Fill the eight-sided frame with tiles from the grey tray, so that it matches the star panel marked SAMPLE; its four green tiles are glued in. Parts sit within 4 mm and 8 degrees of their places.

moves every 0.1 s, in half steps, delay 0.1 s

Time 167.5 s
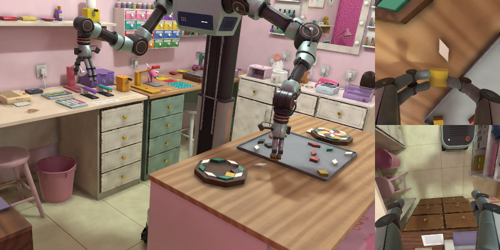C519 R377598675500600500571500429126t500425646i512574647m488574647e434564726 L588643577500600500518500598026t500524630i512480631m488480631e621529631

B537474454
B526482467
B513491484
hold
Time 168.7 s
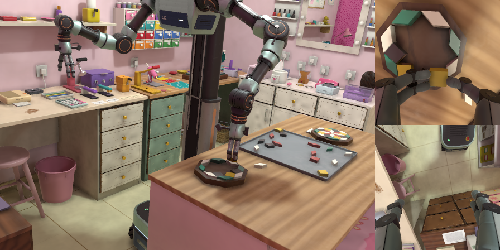C519 R354598690500600500562500421126t500425646i512574647m488574647e415564735 L553643568500600500529500596026t500524630i512480631m488480631e587529615

hold
L502512501
L499526502
L498520503
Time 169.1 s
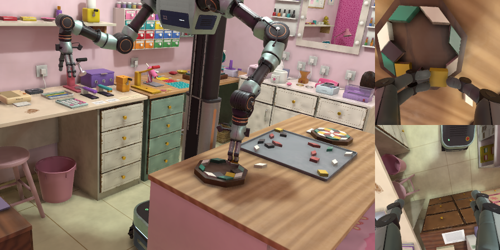C519 R355598690500600500562500421126t500425646i512574647m488574647e415564735 L554645568500600500529500596026t500524630i512480631m488480631e587531616

hold
hold
hold
L502500501
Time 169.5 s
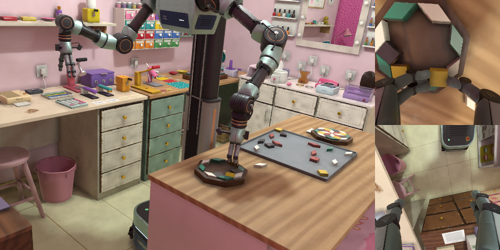C519 R355598690500600500562500421126t500425646i512574647m488574647e415564735 L553647568500600500529500596026t500524630i512480631m488480631e586535618

L501506503
L499512502
L501516503
L503510502500502500500
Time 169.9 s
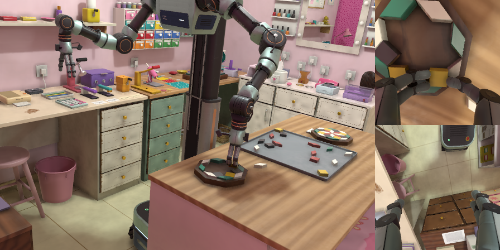C519 R355598690500600500562500421126t500425646i512574647m488574647e415564735 L553649568500600500529500596026t500524630i512480631m488480631e585538619

L507504504
hold
hold
hold
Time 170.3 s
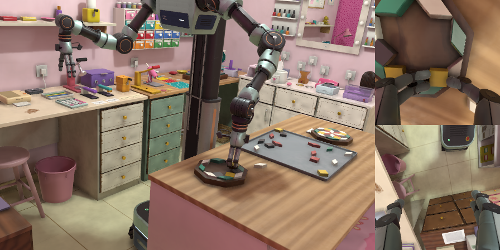C519 R355598690500600500562500421126t500425646i512574647m488574647e415564735 L554650568500600500530500595026t500524630i512480631m488480631e585540620

L501498503t500496498i500503499m500504499
L501500503t500500499i500501500m500501500
Lt500502500i500498500m500498500
L502494501t500503500i500497500m500497500
L504472500t500505500i500494500m500494500
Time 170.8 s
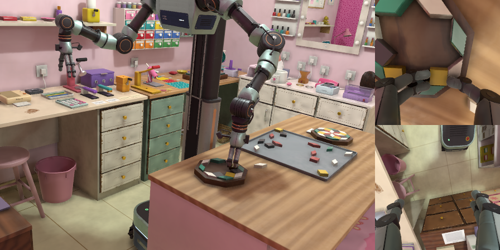C519 R355598690500600500562500421126t500425646i512574647m488574647e415564735 L554651568500600500530500595028t500525630i512480631m488480631e584540620

L514452497t500505500i500493500m500493500
L541458483500498500500t500503500
L571476469500496500500t500501500
L592488458499496502500
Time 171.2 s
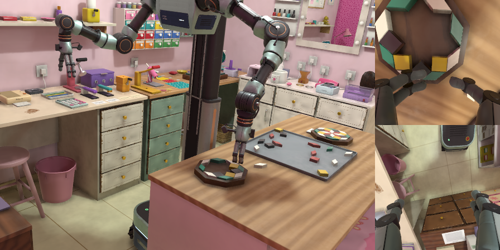C519 R355598690500600500562500421126t500425646i512574647m488574647e415564735 L560643565500600500529500596040t500530630i512473631m488473631e587530615

L592494458499496502500
L583496465500496500500
L560498476
L535496486
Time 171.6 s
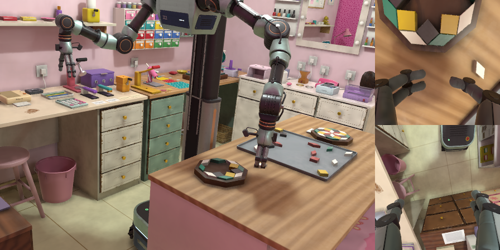C519 R355598690500600500562500421126t500425646i512574647m488574647e415564735 L578643557500600500527500596040t500530630i512472631m488472631e587528614

hold
hold
hold
L501498503 B500501501
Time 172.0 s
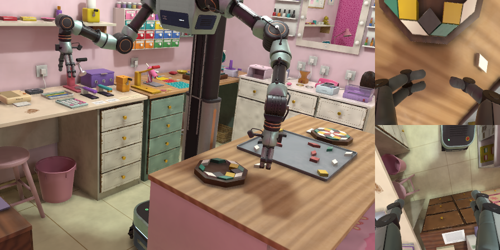C519 R355598690500600500562500421126t500425646i512574647m488574647e415564735 L581643555500600500527500596040t500530630i512472631m488472631e586530614

B496506510
B490515527
B483524544
B478531557
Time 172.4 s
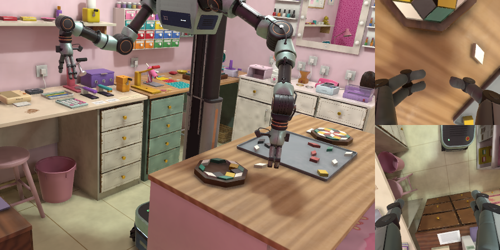C519 R359599681501600500566499425126t500425646i512574647m488574647e418564731 L592642559501600500521500598040t500529630i512472631m488472631e592530616

B477533561
B478531558
B481526549
B488518533
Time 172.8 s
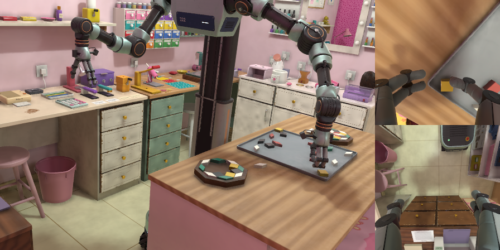C519 R388597651499600500578501437126t500425646i512574647m488574647e433564712 L638644571499600500505500600040t500529630i512472631m488472631e625530628

hold
hold
hold
hold
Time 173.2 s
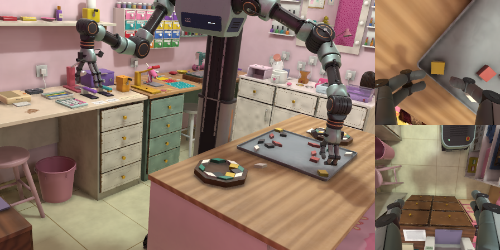C519 R392598647500600500580500440126t500425646i512574647m488574647e438564706 L645642575500600500501500600040t500529630i512472631m488472631e635529633

hold
hold
hold
hold
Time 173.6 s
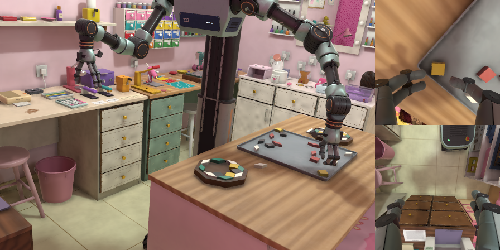C519 R392598646500600500580500440126t500425646i512574647m488574647e438564706 L645643575500600500501500600040t500529630i512472631m488472631e635530633

hold
hold
L499502502
L503526502
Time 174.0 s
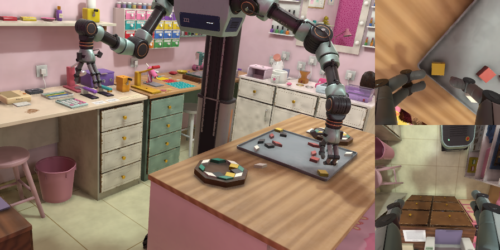C519 R391598646500600500580500440126t500425646i512574647m488574647e438564706 L645643575500600500501500600040t500529630i512472631m488472631e635530633

L504552505
L500556504
L496542502
L496522502
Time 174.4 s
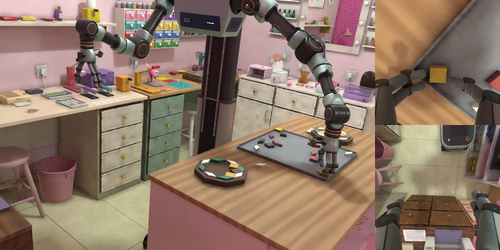C519 R392598646500600500580500440126t500425646i512574647m488574647e438564706 L645653575499600500501500600040t500529630i512472631m488472631e628541634

hold
hold
hold
hold
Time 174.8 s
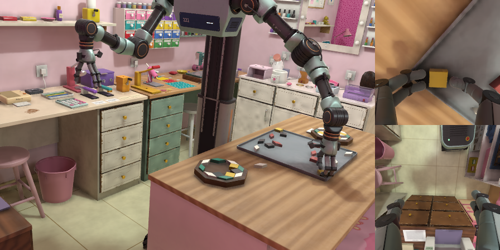C519 R392598646500600500580500440126t500425646i512574647m488574647e438564706 L645655575500600500501500600040t500529630i512472631m488472631e625545633

L501498503
Lt500493500i500506500m500505500
hold
Lm500505500
Li500506500m500505500
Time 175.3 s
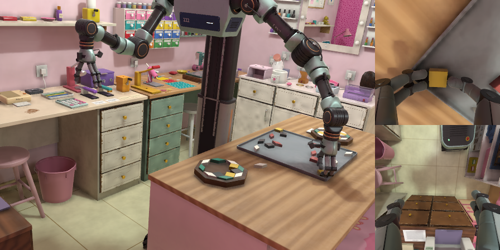C519 R392598646500600500580500440126t500425646i512574647m488574647e438564706 L645655575500600500501500600032t500525630i512476631m488475631e625545633

Lt500499500i500506500m500505500
Lt500504500i500501500m500505500
Lt500500498i500502498m500501499
Lt500498498i500502498
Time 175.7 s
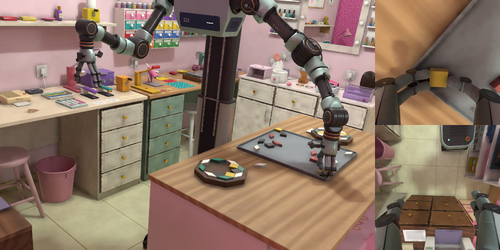C519 R392598646500600500580500440126t500425646i512574647m488574647e438564706 L645655575500600500501500600028t500525630i512480631m488481631e625545633

Lm500500499
Lt500495499i500504499m500504499
hold
L499494502i500505499m500504499
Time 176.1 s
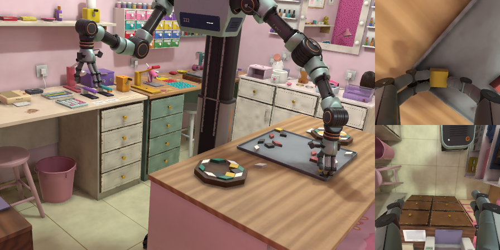C519 R392598646500600500580500440126t500425646i512574647m488574647e438564706 L645655575500600500501500600027t500524629i512480630m488480630e625545633

L501478503t500494498i500506498m500505498
L502452501t500493497
L482440496t500492497i500507498m500506498
L444448488
